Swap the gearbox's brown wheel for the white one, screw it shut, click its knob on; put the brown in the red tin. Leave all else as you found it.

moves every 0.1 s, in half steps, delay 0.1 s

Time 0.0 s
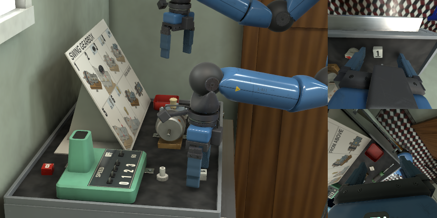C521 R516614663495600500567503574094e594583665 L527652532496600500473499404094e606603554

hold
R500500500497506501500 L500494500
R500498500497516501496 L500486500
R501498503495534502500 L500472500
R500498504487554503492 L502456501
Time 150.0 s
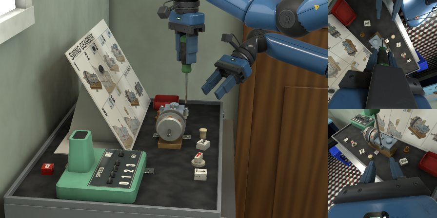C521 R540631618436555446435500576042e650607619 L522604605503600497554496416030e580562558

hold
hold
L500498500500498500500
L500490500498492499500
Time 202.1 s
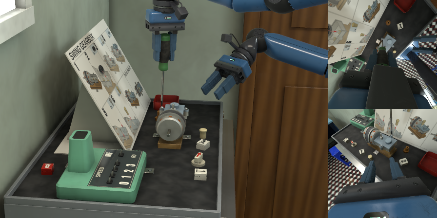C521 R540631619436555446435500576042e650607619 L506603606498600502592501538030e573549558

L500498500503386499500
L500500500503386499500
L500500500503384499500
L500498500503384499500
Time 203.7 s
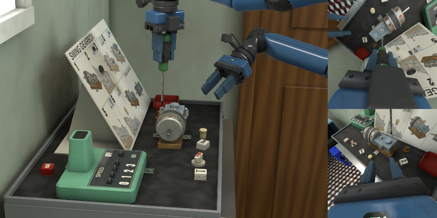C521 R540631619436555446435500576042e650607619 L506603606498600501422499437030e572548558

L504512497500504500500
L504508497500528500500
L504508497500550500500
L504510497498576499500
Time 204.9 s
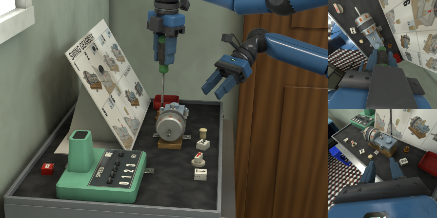C521 R540631618436555446435500576042e650607619 L507604605497600502437497577030e573550558

L503512499496604500500
L503514499496604500500
L503514499496604498500
L501514498496604498500
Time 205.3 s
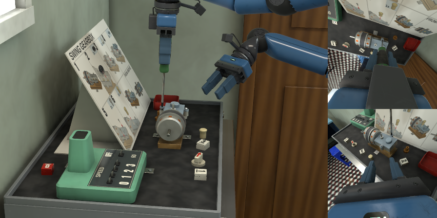C521 R540631618436554446435500576042e650607619 L507604606497600502510499599030e573550558

L501514498496598498500
L503512499498586499500
L503512499498560499500
L501512498498528499500
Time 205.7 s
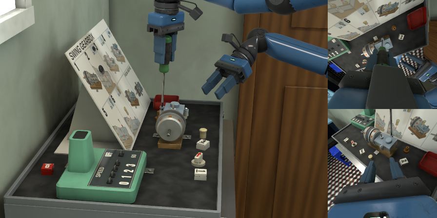C521 R540631618436554446435500576042e650607619 L507604606497600502570501571030e573550558

hold
hold
L501510498499516497500
L503508499499536497500
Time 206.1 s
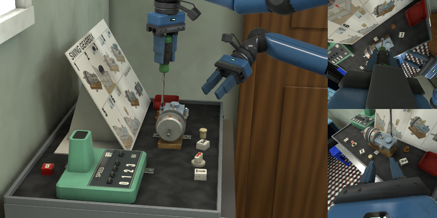C521 R540631618436554446435500576042e650607619 L507604606497600501576501565030e573550558

L504510497498558499500
L504512497498576499500
L504512497498584499500
L504512497498588499500
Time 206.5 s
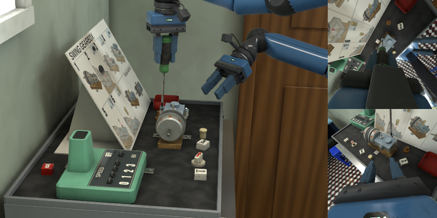C521 R540631618436555446435500576042e650607619 L507604605498600502595502531030e573551558

L503512499496592498500
L503512499496590498500
L503510499496580498500
L503510499498566499500
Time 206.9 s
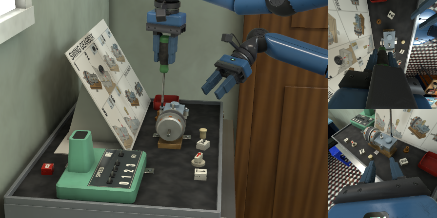C521 R540631618436555446435500576042e650607619 L507604605497600502591503458030e573551558

L503510499498538499500
L501510498499514497500
L501510498
hold
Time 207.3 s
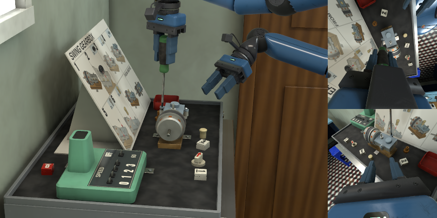C521 R540631618436554446435500576042e650607619 L507604605497600502578503438030e573550558

hold
L503510499499504497500
L503508499499510497500
L503510499498514499500
L504510497498518499500
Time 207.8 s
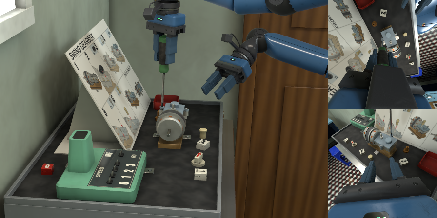C521 R540631618436555446435500576042e650607619 L507604605498600501575503434030e573550558

L504510497499520497500
L501510498499516497500
L501510498499510497500
hold
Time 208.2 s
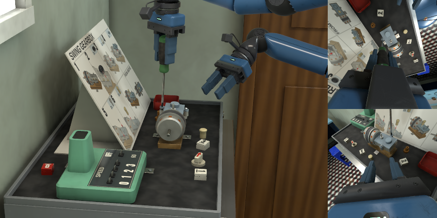C521 R540631618436554446435500576042e650607619 L507604605498600501567503426030e573550558

hold
L500498500499496497500
L499488502499490497500
L502484501499476497500
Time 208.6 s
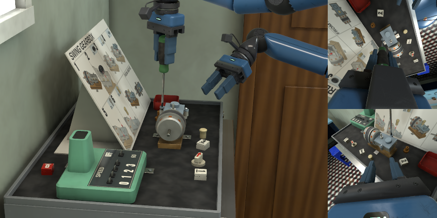C521 R540631619436555446435500576042e650607619 L507604605498600501568502427030e573550558

L509484500500462500500
L516488499500454500500
L521490499499450497500
L522492500499448497500
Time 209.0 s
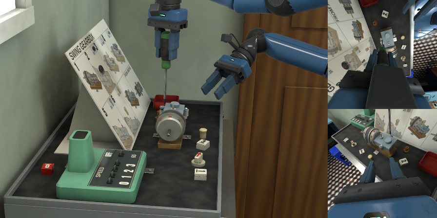C521 R540631619436555446435500576042e650607619 L509601606499600501587501451030e573551558

L524494501497448496500
L525498499497448496500
L528498498497450496500
L530502499496450498500
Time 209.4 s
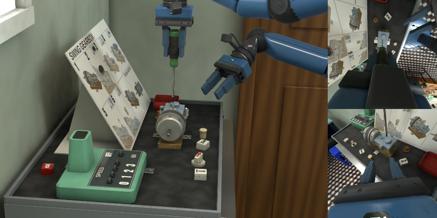C521 R540631619436555446435500576042e650607619 L513600606501600499599499484030e576555558

L527504500496448498500
L523506498496448498500
L521508499496448498500
L513510500498446499500
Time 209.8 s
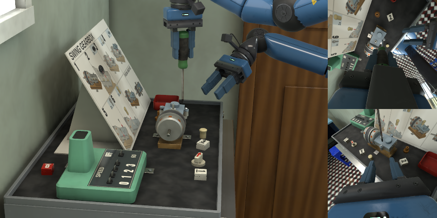C521 R540631619436555446435500576042e650607619 L520601606503600497596498529030e579559558

L509510500497450501500
L505512498497470501500
L504514497500494500500
L504510497501518498500
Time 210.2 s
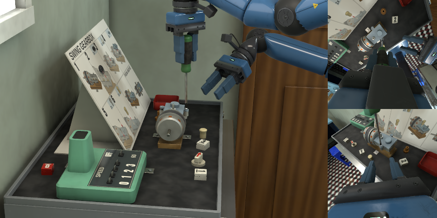C521 R540631619436555446435500576042e650607619 L522603605504600497584499555030e580562558

L504512497501540498500
L504512497502568496500
L504514497503588495500
L502512496503586495500
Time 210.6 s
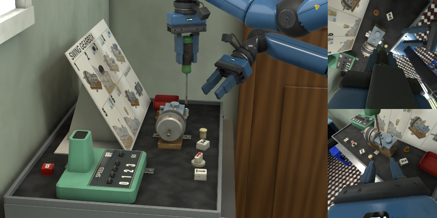C521 R540631618436554446435500576042e650607619 L522604605503600497598498520031e581563558

L503510499503578495500
L502510501502552496500
L504508502500524496500
hold
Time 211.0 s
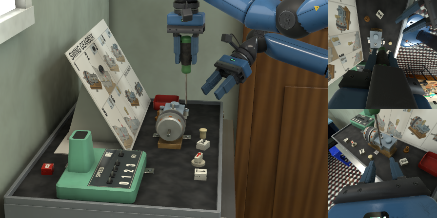C521 R540631618436555446435500576042e650607619 L522604605503600497598496479033e581563558

hold
L502504501499494497500
L501500503498482499500
L499494502499484497500
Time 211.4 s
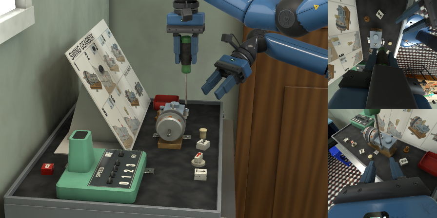C521 R540631619436555446435500576042e650607619 L522604605503600497598496481033e580563558

L500488500501494498500
L502486501
L502492501500496500500
L498494499499478502500
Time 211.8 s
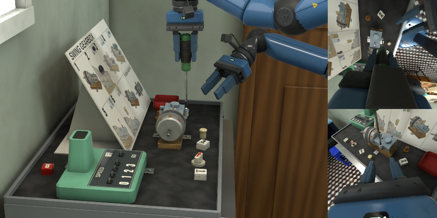C521 R540631619436555446435500576042e650607619 L521603605504600497599495488033e580561558

L494494499499460502500
L487492500501452503500
L481490502500450504500
L478490500500450504500
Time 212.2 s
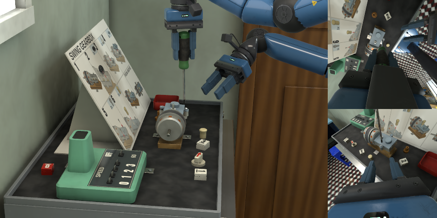C521 R540631619436555446435500576042e650607619 L519601605504600498598497519033e579560558

L476490499500450504500
L475492501503450504500
L475496501503450504500
L473500500503450504500
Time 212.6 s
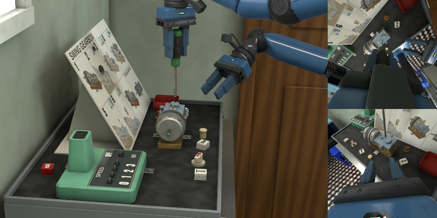C521 R540631619436555446435500576042e650607619 L514600606501600499584499555033e576556558

L475504501503450504500
L477506502503450504500
L479506501501450503500
L487506500502450501500
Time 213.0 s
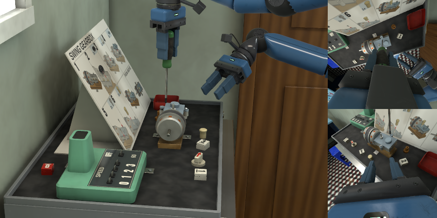C521 R540631619436555446435500576042e650607619 L508601606499600501556500583033e574551558

L493508501502454501500
L498512499502472501500
L501512498502494501500
L504512497500518500500
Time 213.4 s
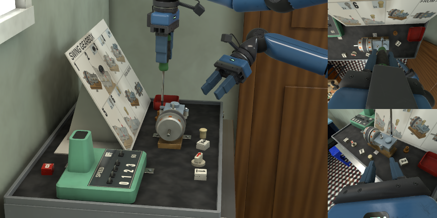C521 R540631619436555446435500576042e650607619 L507604606498600502532499595033e572549558

L503508499499540502500
L504508500499566502500
L503508499497588501500
L503508499498588499500
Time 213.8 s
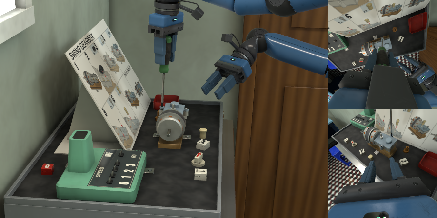C521 R540631618436555446435500576042e650607619 L507604605497600502558500581033e573551558

L503508499498574499500
L503508499498544499500
L502508501499516497500
hold
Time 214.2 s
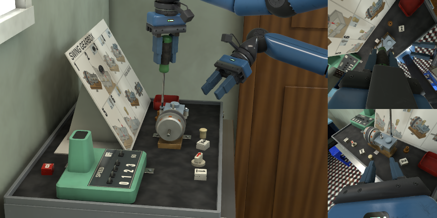C521 R540631618436555446435500576042e650607619 L507604605497600502591502541033e573551558

hold
L503508499499516497500
L503508499498536499500
L503510499498558499500
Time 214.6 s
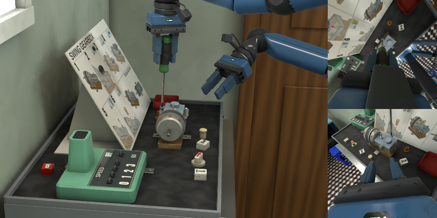C521 R540631618436555446435500576042e650607619 L507604605498600501595502532033e573550558

L504510497498576499500
L504510497498584499500
L504510497496588498500
L503512499496592498500
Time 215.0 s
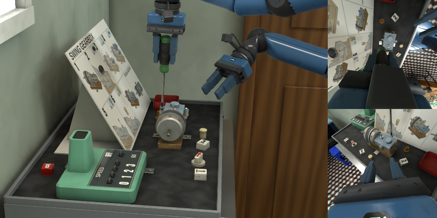C521 R540631618436555446435500576042e650607619 L507604605497600502597503476033e573551558

L503512499496590498500
L503510499496580498500
L503510499498566499500
L503510499499538497500
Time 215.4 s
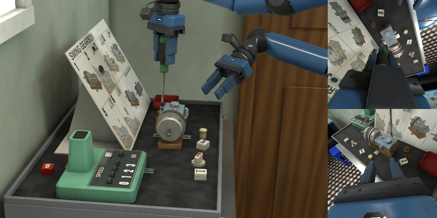C521 R540631618436555446435500576042e650607619 L507604605497600501564503423033e573551558

hold
hold
L500498500499498497500
L499490502499492497500
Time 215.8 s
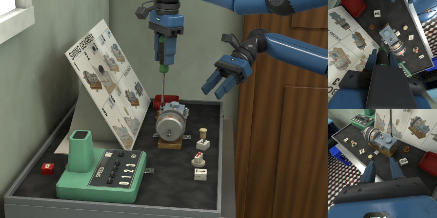C521 R540631618436555446435500576042e650607619 L507604605497600502556503417033e573550558

L499488502501478498500
L500492500500462500500
L503496499501434498500
L503496499503408499500
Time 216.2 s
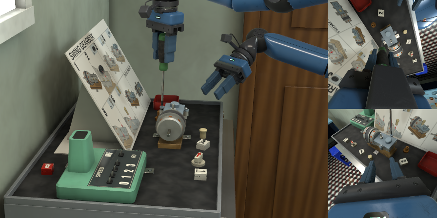C521 R540631619436555446435500576042e650607619 L507603606499600501574502433033e572549558

L500498500503394499500
L500500500501388498500
L500500500501388498500
L501500503503390499500
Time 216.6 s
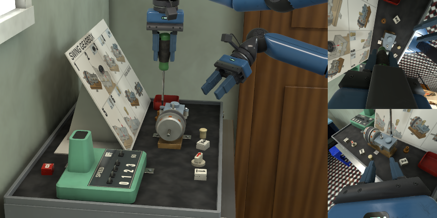C521 R540631619436555446435500576042e650607619 L507603606499600501600501508033e572548558

L502500501503400499500
L502500501501418498500
L501506498500454500500
L503512499500488500500
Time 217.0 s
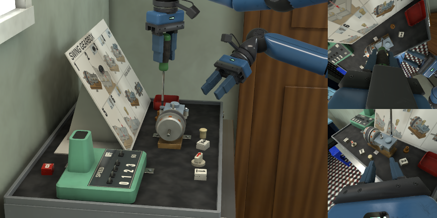C521 R540631619436555446435500576042e650607619 L507603606499600501572500569033e572548558

L504512497500516500500
L504508497500540500500
L504510497500564500500
L504512497498586499500
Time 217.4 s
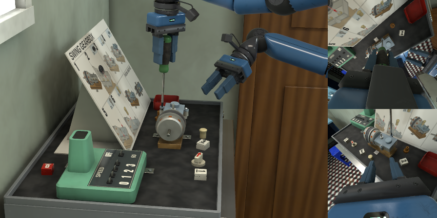C521 R540631618436555446435500576042e650607619 L507604605497600502584501555033e573550558

L503512499496598498500
L503512499496604498500
L504510497496606498500
L504512497496602498500
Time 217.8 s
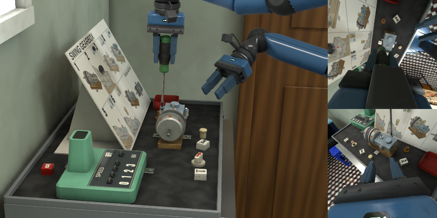C521 R540631618436555446435500576042e650607619 L507604605497600501599503483033e573550558

L504510497496590498500
L503510499499576497500
L503510499499546497500
hold
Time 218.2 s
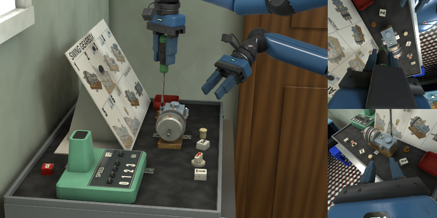C521 R540631618436555446435500576042e650607619 L507604605497600502571503429033e573551558

hold
L500498500499504497500
L499488502499510497500
L502484501499522497500
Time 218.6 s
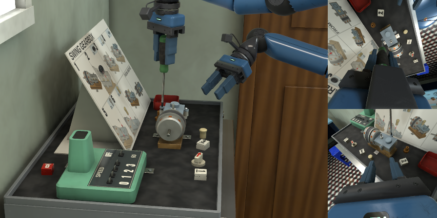C521 R540631619436555446435500576042e650607619 L507604606498600501567502426033e573550558

L507488499498532499500
L514490498498538499500
L519488498498544499500
L522488500499546497500
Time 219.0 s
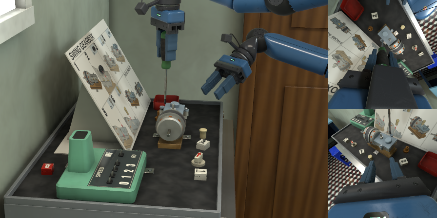C521 R540631619436555446435500576042e650607619 L509601606499600500546501411033e573550558

L525492499497546496500
L528496498497546496500
L528498498497546496500
L527502500497546496500
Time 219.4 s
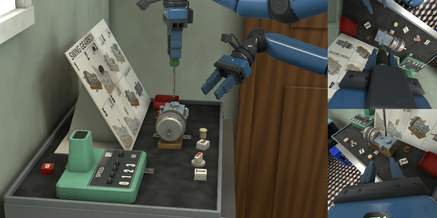C521 R540631619436555446435500576042e650607619 L514600605501600499512499401033e576555558

L527504500500546496500
L523508498500544496500
L519510498499544497500
L513508500499544497500
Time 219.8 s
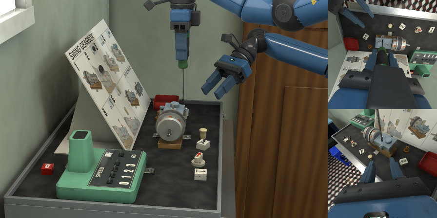C521 R540631619436555446435500576042e650607619 L520601605503600497476498403033e579559558

L509510500501542498500
L505512498501526498500
L504514497500504500500
L504512497500480500500
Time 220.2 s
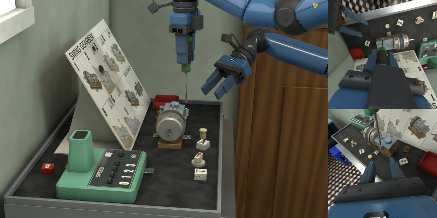C521 R540631619436555446435500576042e650607619 L521604605504600496454499411033e580562558

L504510497497456501500
L504512497497426501500
L504512497496404500500
L504510497496392500500
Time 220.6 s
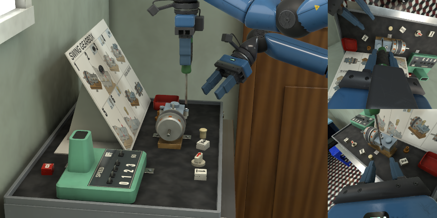C521 R540631618436554446435500576042e650607619 L522604605503600498495498400033e580563558

L504510497493382501500
L503510499495370502500
L503510499495372502500
L501510498493372501500
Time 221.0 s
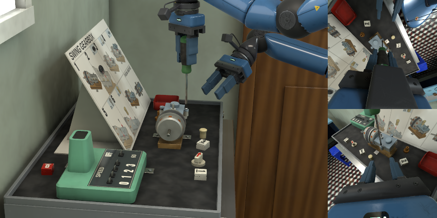C521 R540631618436555446435500576042e650607619 L522604605503600498569496427030e581563558

L501510498493368501500
L503510499493366501500
L503510499493368501500
L503510499493368501500
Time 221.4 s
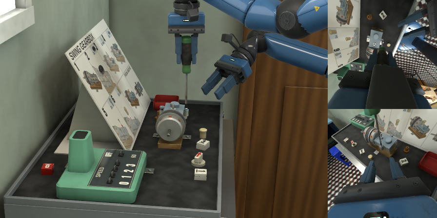C521 R540631618436555446435500576042e650607619 L522604605503600498600497507030e581563557

L503510499493368501500
L503510499493368501500
L504510497493368501500
L504510497494370499500
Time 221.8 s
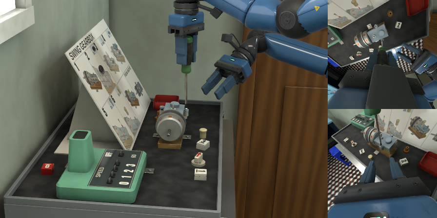C521 R540631618436555446435500576042e650607619 L522604605502600498556501583030e581563558

L503510499494372499500
L503510499494372499500
L504510497495370502500
L504510497495370502500
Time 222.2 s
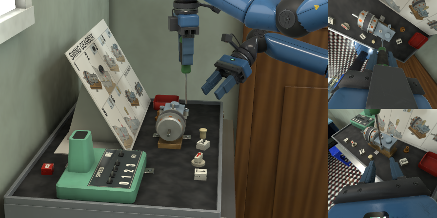C521 R540631618436555446435500576042e650607619 L521604605503600497470503595030e581563558

L503510499496376500500
L503508499496390500500
L502506501496408500500
L502506501498442499500
